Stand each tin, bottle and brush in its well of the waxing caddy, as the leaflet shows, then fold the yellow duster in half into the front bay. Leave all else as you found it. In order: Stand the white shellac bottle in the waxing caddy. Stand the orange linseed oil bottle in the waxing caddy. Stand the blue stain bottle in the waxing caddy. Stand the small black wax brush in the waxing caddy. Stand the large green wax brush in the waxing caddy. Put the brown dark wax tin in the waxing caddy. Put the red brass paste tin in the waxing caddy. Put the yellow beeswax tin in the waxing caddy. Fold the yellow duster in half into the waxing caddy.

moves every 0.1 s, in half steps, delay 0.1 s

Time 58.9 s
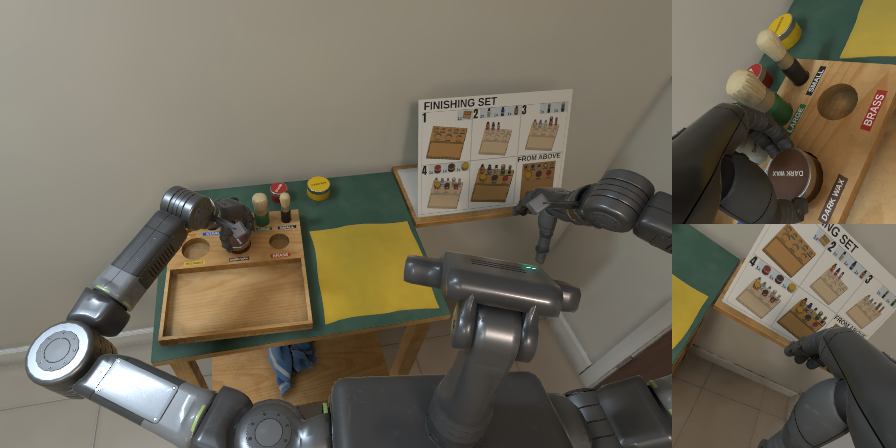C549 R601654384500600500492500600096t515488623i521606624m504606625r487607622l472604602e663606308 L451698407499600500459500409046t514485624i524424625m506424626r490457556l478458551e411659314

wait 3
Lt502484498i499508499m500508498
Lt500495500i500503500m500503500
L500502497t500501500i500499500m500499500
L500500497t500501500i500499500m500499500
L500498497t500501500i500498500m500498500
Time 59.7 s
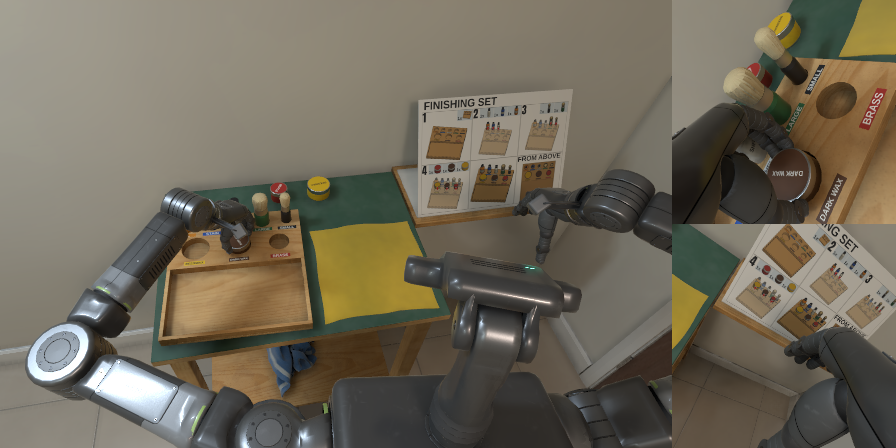C549 R601654384500600500492500600096t515488623i521606624m504606625r487607622l472604602e663606308 L451699407499600500459500409050t514487625i524422625m506422626r490457556l478458551e411659314

L500492497t500502500i500498500m500498500
L502480499t500505500i500494500m500494500r500501501l500501501
L502464499t501506500i500493500m500492500r500501504
L502438499m501494500l500501504
L503414500t501502500r500501507l501502506
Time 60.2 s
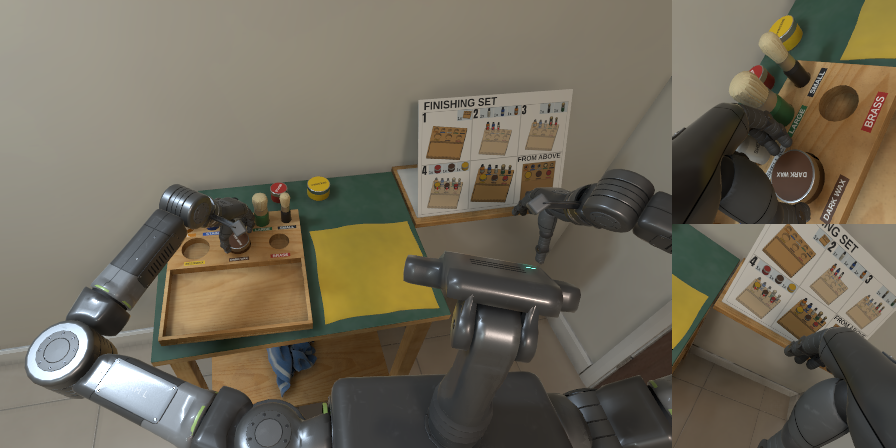C549 R601654384500600500492500600096t515488623i521606624m504606625r487607622l472604602e663606308 L451692407499600500459500409063t514492625i524415625m506414626r490458559l478459553e411657315

L508402509e513468531
L517408520r500501505l501500503e519466541
L525438533498498501500r500500502l501500502e524474548
L530470542500496500500r500500501
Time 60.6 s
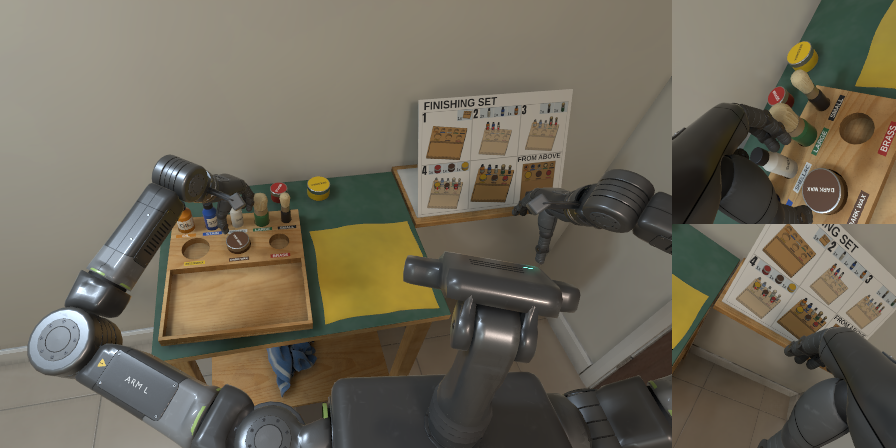C549 R601654384500600500492500600096t515488623i521606624m504606625r487607622l472604602e663606308 L453676410499600500459500409064t515493625i524414625m506413626r490460565l478460558e414652322

L532490551500496500500
L534496560500494500500l500500501
L538498580500492500500m500500499
L540498597501490502500
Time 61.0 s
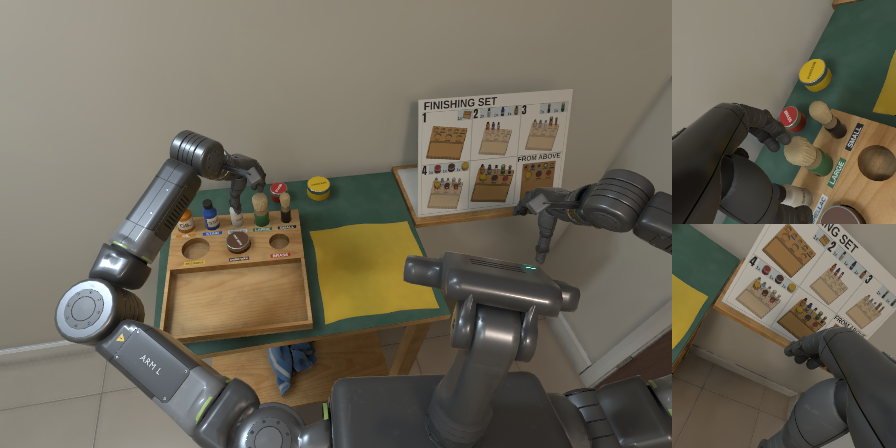C549 R601654384500600500492500600096t515488623i521606624m504606625r487607622l472604602e663606308 L459674422500600499462499407064t515493625i524414625m507413626r490460566l479461559e422650335

L540498607503490500500
L536502608503490500500e589484582
L530520598502492499500e589490572
L525542583501494502500
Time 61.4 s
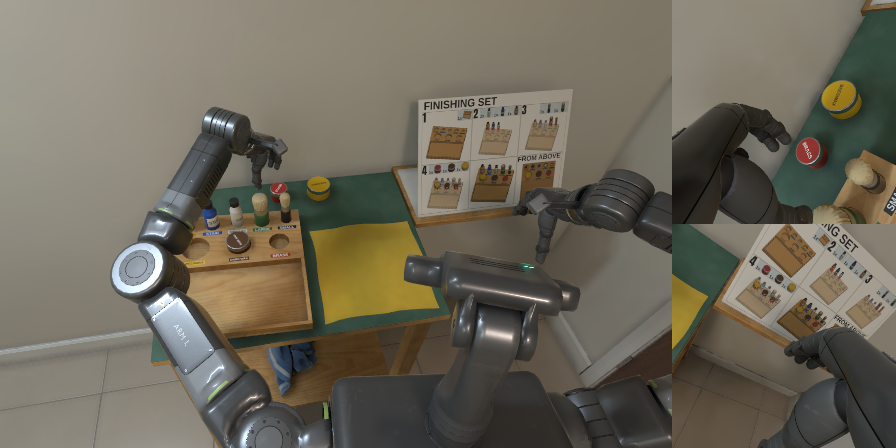C549 R601654385500600500492500600096t515488623i521606624m504606625r487607622l472604602e663606308 L467675444500600499468499405064t515493625i524414625m506414625r490460566l479461559e440647352

L515572552501496502500
L506584526
L496572508
L497546500
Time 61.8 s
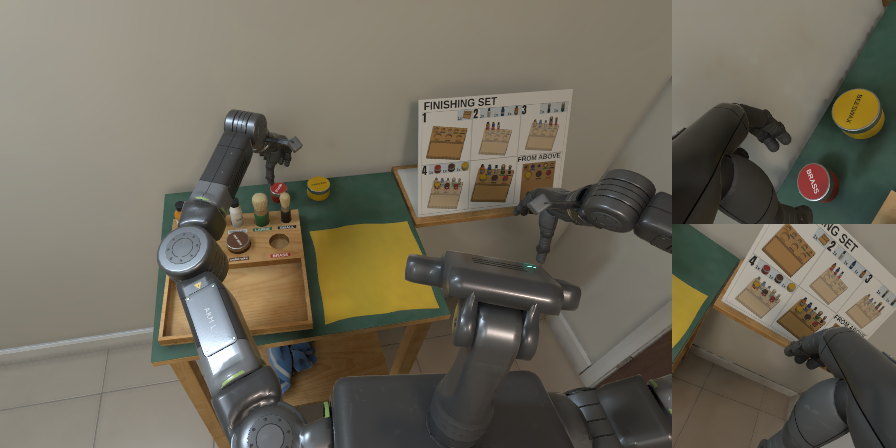C549 R601654385500600500492500600096t515488623i521606624m504606625r487607622l472604602e663606307 L470689454499600499471499404064t515493625i524414625m506413625r490460566l479461559e446654356

L497518497
hold
hold
hold
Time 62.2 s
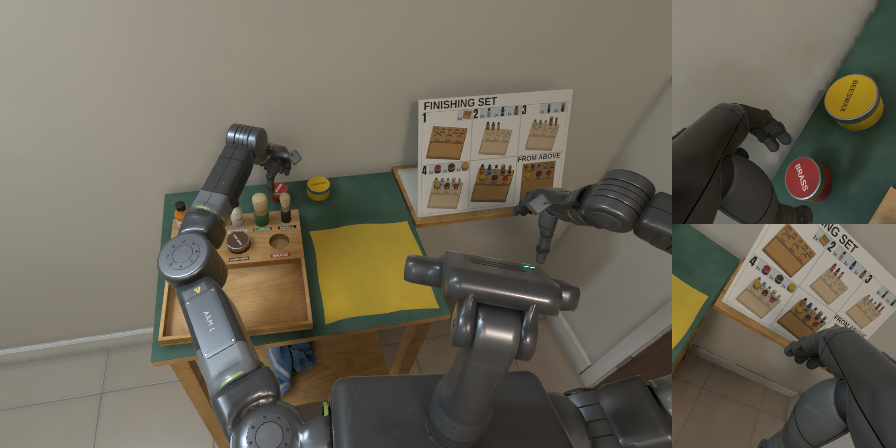C549 R601654384500600500492500600096t515488623i521606624m504606625r487607622l472604602e663606307 L469693454499600500471499404064t515493625i524414625m506413625r490460566l479461559e446656356

hold
hold
hold
L497498497
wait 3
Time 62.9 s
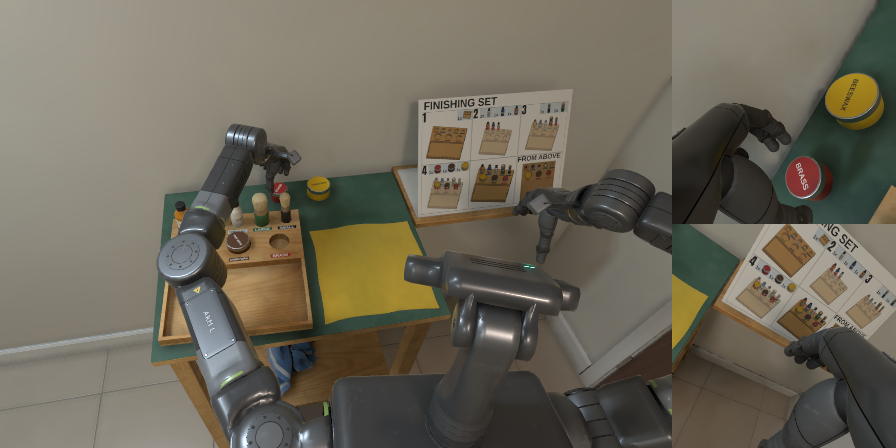C549 R601654384500600500492500600096t515488623i521606624m504606625r487607622l472604602e663606307 L469694454499600500471499404064t515493625i524414625m506413625r490460566l479461559e445656356

L503512497502500499500t500498500i500503500m500503500
L506524498t500496500i500505500m500505500
L503532497t500496500i500505500
L502528499t500496500i500505500m500505500
L499518498t500496500i500505500m500505500
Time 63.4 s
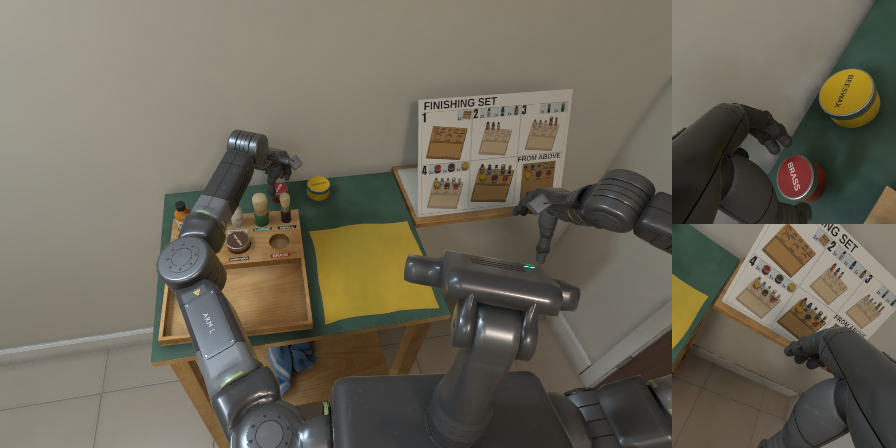C549 R601654384500600500492500600096t515488623i521606624m504606625r487607622l472604602e663606308 L470699454500600500471500404056t515489625i524419625m506418625r490460566l479461559e445659356

L500506497t500496500i500505500m500505500
Lt500496500i500505500m500505500
Lt500496500i500505500m500504500
Lt500496500i500505500m500504500
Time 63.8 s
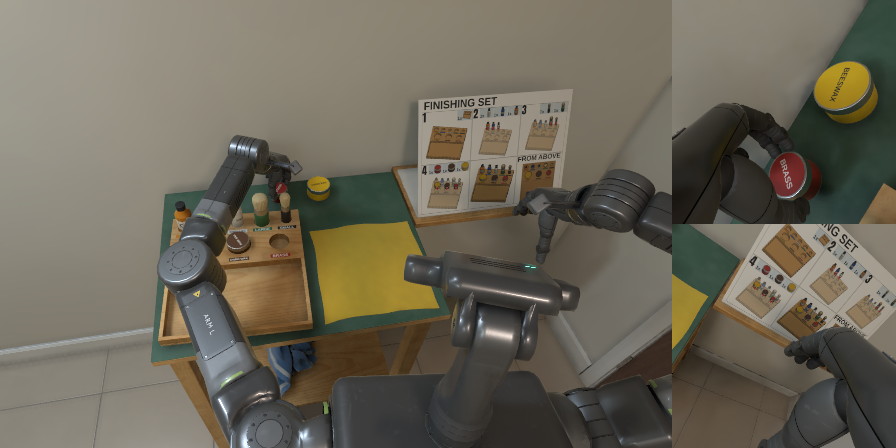C549 R601654384500600500492500600096t515488623i521606624m504606625r487607622l472604602e663606307 L470701454500600500471500404045t515485625i524426625m506425625r490460566l479461559e445659355

Lt500495500i500505500m500504500
Lt500500499i499500500m500505500
Lt500495499i499502499m500501499
Lt501486498i499506499m500504499r500500498l500500498
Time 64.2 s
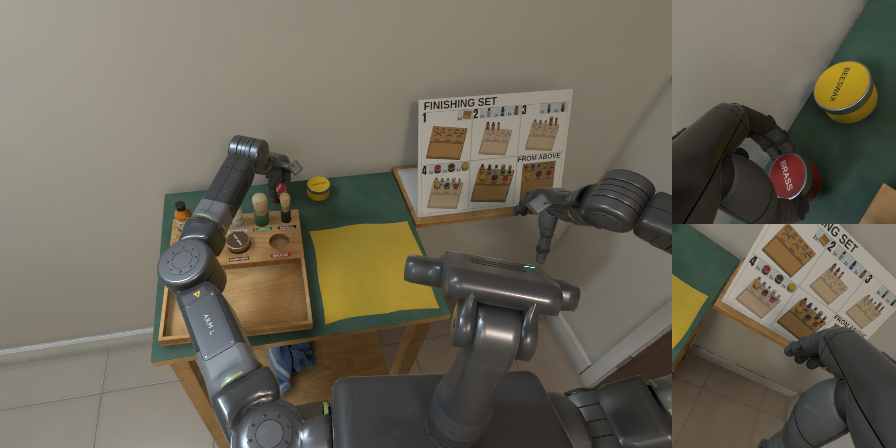C549 R601654384500600500492500600096t515488623i521606624m504606625r487607622l472604602e663606308 L470701454500600500471500404041t515484624i523428625m506428625r490460566l479461559e445659355

Lt502478496i499509498m500507498r500500497
Lt502479496i499510498m500508498r500500497l501500497
Lt502479496i499512498m499510497r500500497
L499496498r500500497l501499498
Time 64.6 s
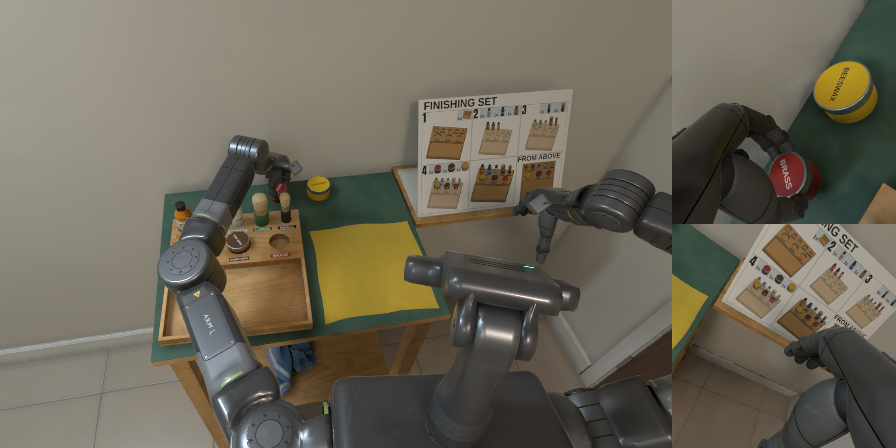C549 R601654384500600500492500600096t515488623i521606624m504606625r487607622l472604602e663606308 L470701454500600500471500404038t515482624i524429625m506428625r490460562l479461556e445659355

L499484498r500500497l501499498
L499468498i499511497r500500497l500500498
L500442497l500500498e505468503
L500422497r500499497l500500498e508458504
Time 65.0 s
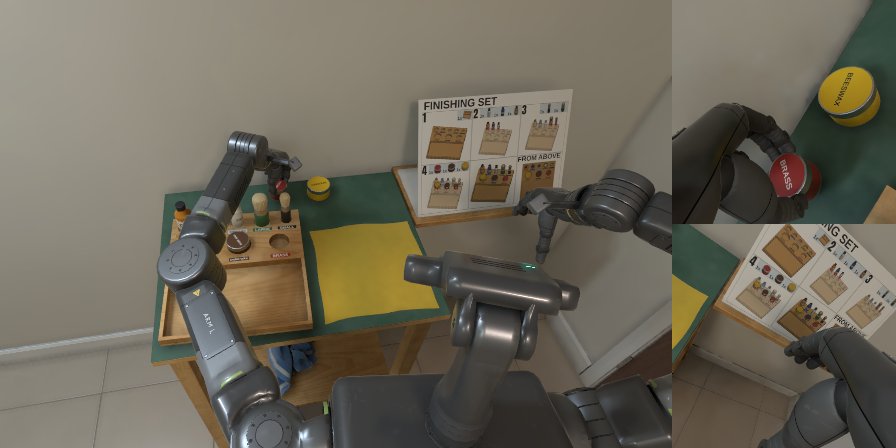C549 R601654385500600500492500600096t515488623i521606624m504606625r487607622l472604602e663606307 L470695454500600500471500404038t515482624i524430625m506428625r490460559l479460554e445657356

L500408497e514452507
L500412494l500499498
L501412486
L502420472500502500500r500499499
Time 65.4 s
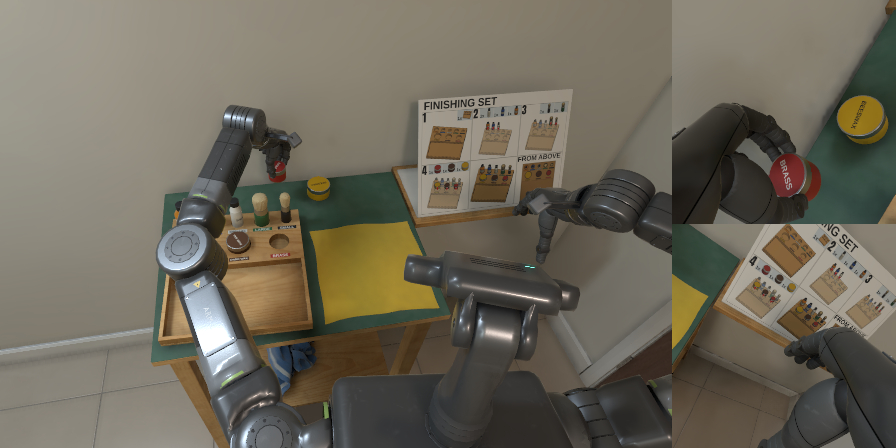C549 R601654385500600500492500600096t515488623i521606624m504606625r487607622l472604602e663606307 L470675452500600500471500404038t515482624i524430625m506428625r490459557l478459551e447647356

L505434446500514500500
L505454422500528500500
L507478405500536500500e432506453
L509492399500540500500e432512447
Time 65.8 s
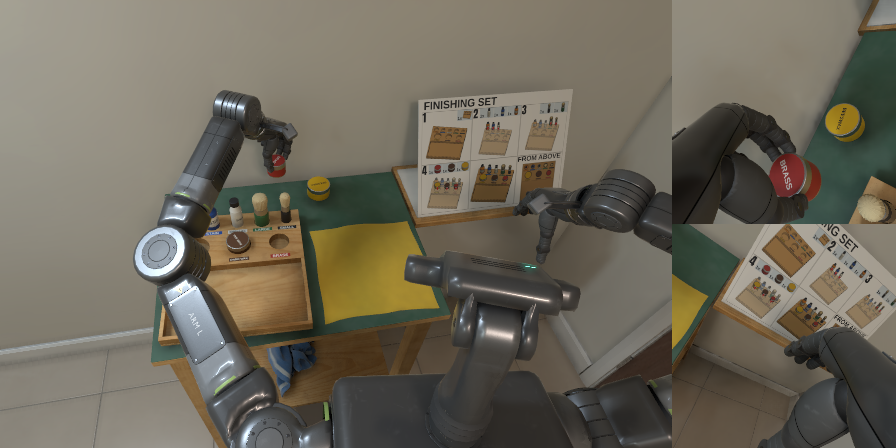C549 R601654384500600500492500600096t515488623i521606624m504606625r487607622l472604602e663606308 L472667440500600501456501410038t515482624i524430625m506428625r490458556l478459551e437646349

L509500396499542498500e439518449
L509502399499542498500e447520453
L508514407497538500500e456522456
L508524420497532500500
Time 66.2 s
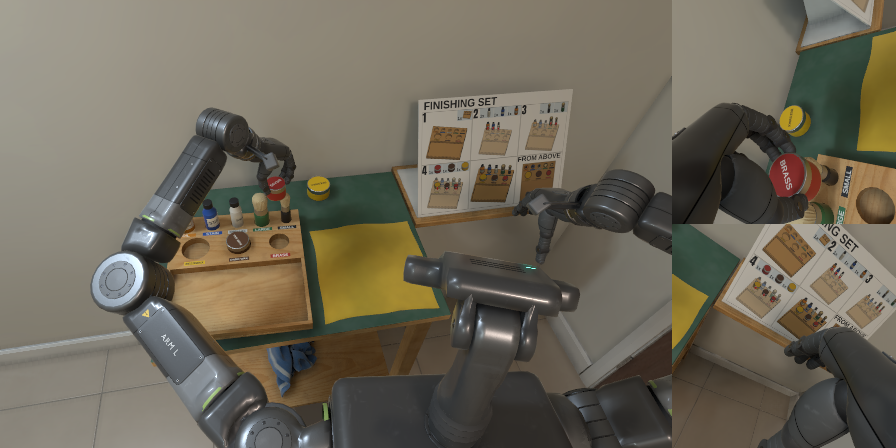C549 R601654384500600500492500600096t515488623i521606624m504606625r487607622l472604602e663606308 L474669418500600501431500428038t515482624i524430625m506428625r490458556l478459551e425649338

L506536442499518498500
L503546463
L502554480
L501556492
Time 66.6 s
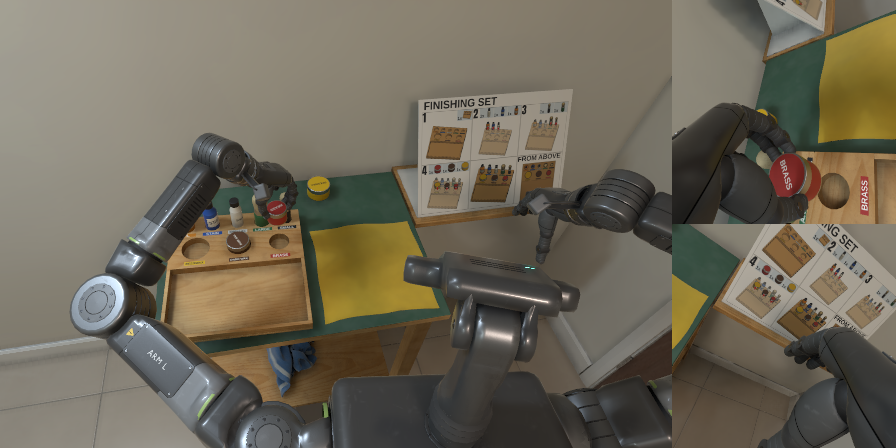C549 R601654384500600500492500600096t515488623i521606624m504606625r487607622l472604602e663606308 L475679411500600501427501432038t515482624i524430625m506428625r490458556l478459551e420654332

L502556496
L500554497
L500544497
L502534499
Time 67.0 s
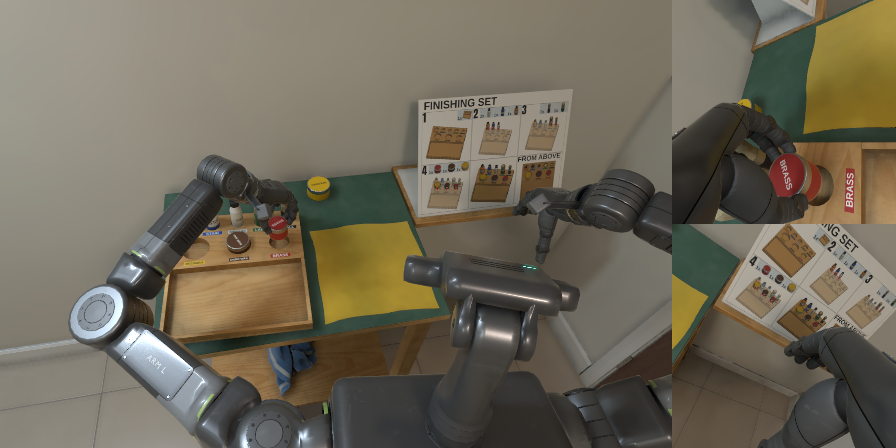C549 R601654384500600500492500600096t515488623i521606624m504606625r487607622l472604602e663606308 L475689411500600500427500432038t515482624i524430625m506428625r490458556l478459551e419659330

L502518499
hold
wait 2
L499498498
L500500497
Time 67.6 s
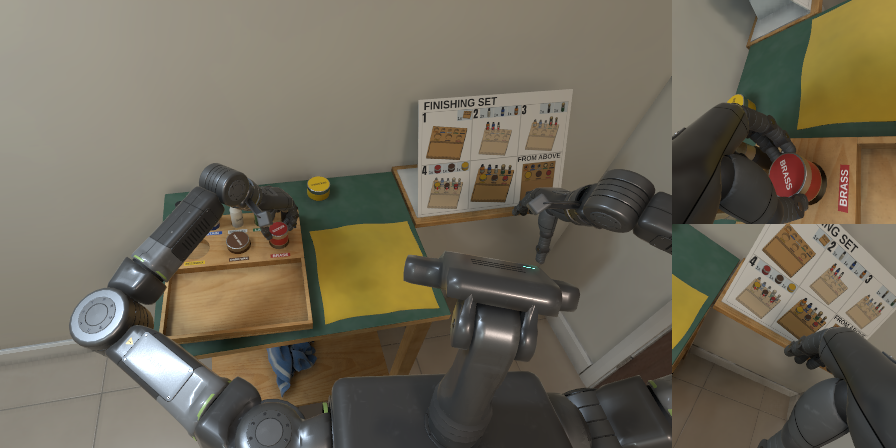C549 R601654384500600500492500600096t515488623i521606624m504606625r487607622l472604602e663606308 L475692411500600500427501432038t515482624i524430625m506428625r490458556l478459551e419660330

L500504497e499494498
L500506497
L499508498
L500508497
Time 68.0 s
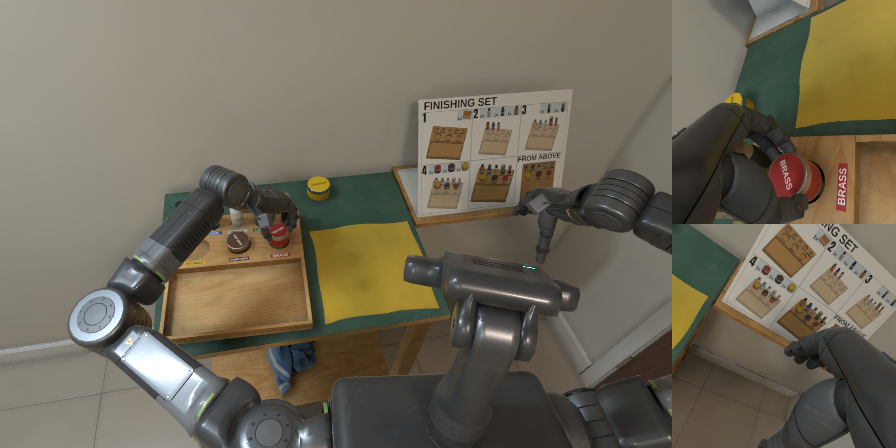C549 R601654384500600500492500600096t515488623i521606624m504606625r487607622l472604602e663606308 L475694411500600500427500432038t515482624i524430625m506428625r490458556l478459551e419660330

L500510497
L500508497
L499508498
L500508500
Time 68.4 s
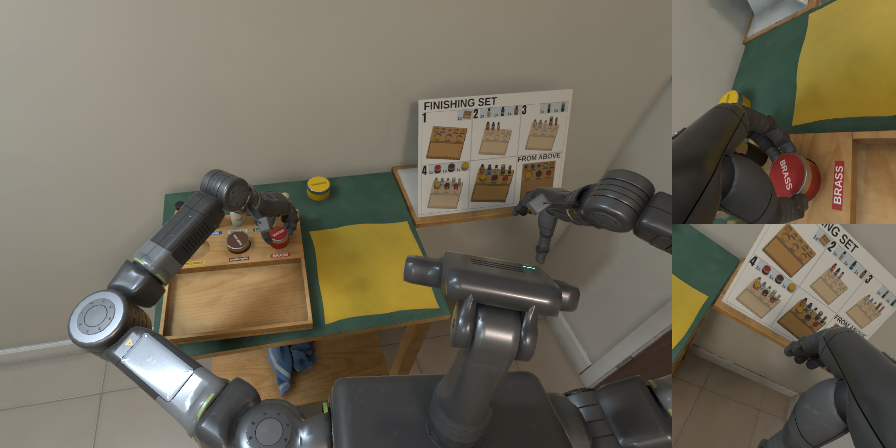C549 R601654384500600500492500600096t515488623i521606624m504606625r487607622l472604602e663606308 L475696411500600500427500432038t515482624i524430625m506428625r490458556l478459551e418661329

L502510499
L502510499
L500508497
L499508498
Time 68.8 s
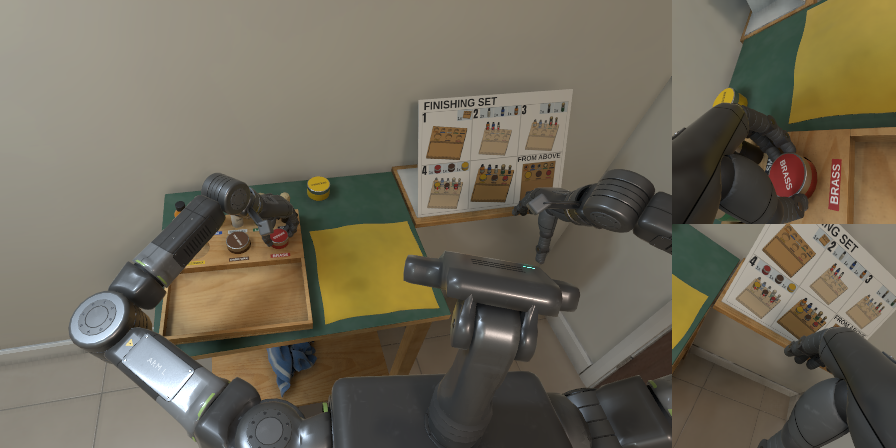C549 R601654384500600500492500600096t515488623i521606624m504606625r487607622l472604602e663606308 L475698411501600500427501432038t515482624i524430625m506428625r490458556l478459551e418662329

L500506497
hold
hold
Lt501484497i498508498m501507498r500499500
Lt500495499i499503499m500502499
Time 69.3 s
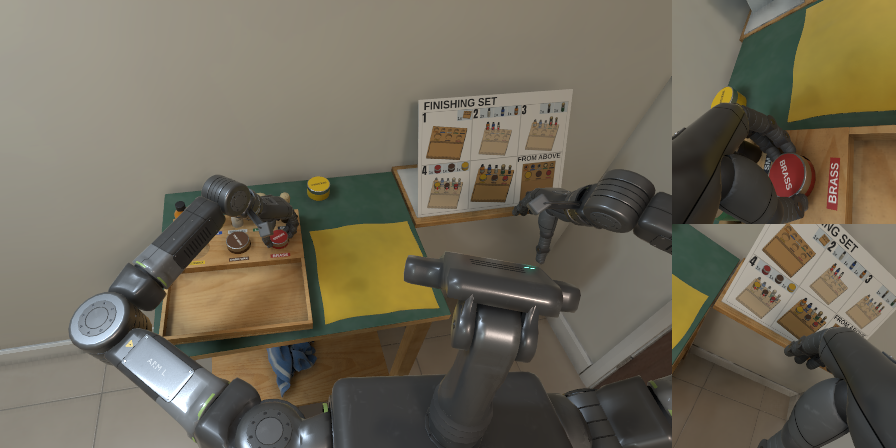C549 R601654384500600500492500600096t515488623i521606624m504606625r487607622l472604602e663606308 L475699411501600500427501432040t515483624i524429625m506428625r490457556l478459551e418662329

L500500497t500501500i500499500m500499500r500501500
L499498498t500501500r500501500
L499496498t500501500i500498500m500498500
L500492497t500502500i500498500m500498500
L502482496t500505500i500493500m500494500r500500501l500501501
L506472495t500509500i500488500m500489500r500502503l501502503
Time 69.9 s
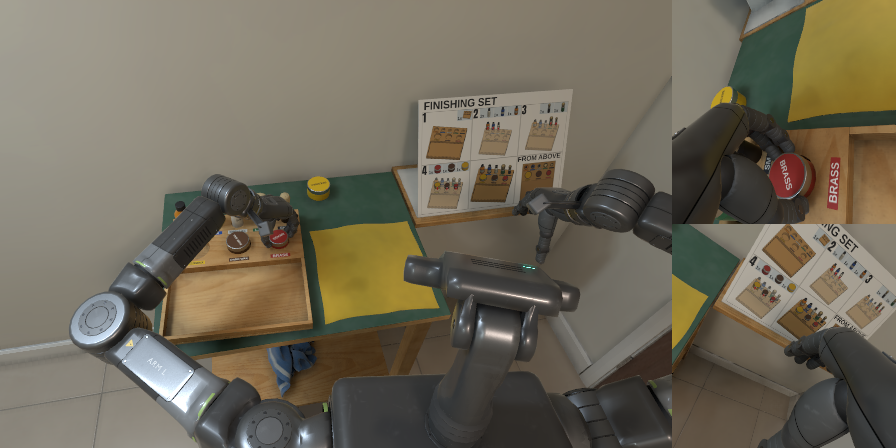C549 R601654384500600500492500600096t515488623i521606624m504606625r487607622l472604602e663606308 L475698411500600500427500432045t515485624i524426625m506425625r490458556l478459551e418662329

L524468482500496500500t500513500i500484500m500485500r500501506l500501505
L547472471500490500500t500512500i500486500m500486500l500501504
L562484469500484500500i500491500r500500503
L570496481500478500500t500503500r500500502l500500502
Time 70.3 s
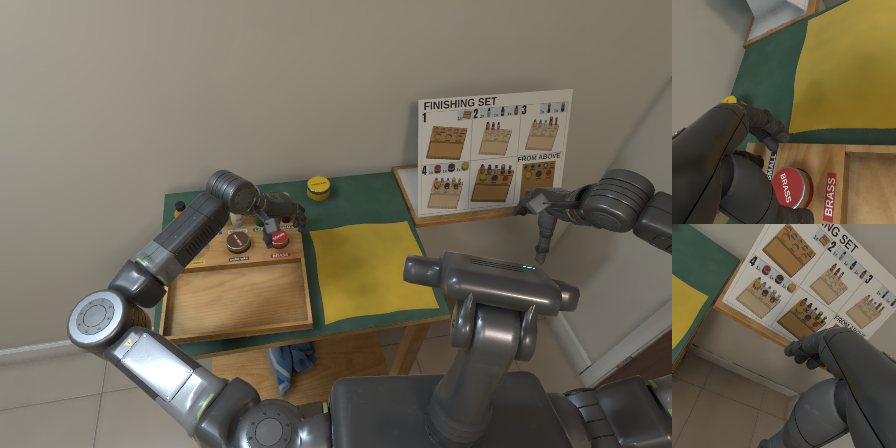C549 R601654384500600500492500600096t515488623i521606624m504606625r487607622l472604602e663606308 L481693407500600500430500428076t515499625i524408625m506408625r491460562l478461556e419660330

L561500520500474500500r500500502
L547500560500472500500l501500502e545490556
L535498588500470500500r499500502e555486566
L529496601500468500500l500500502
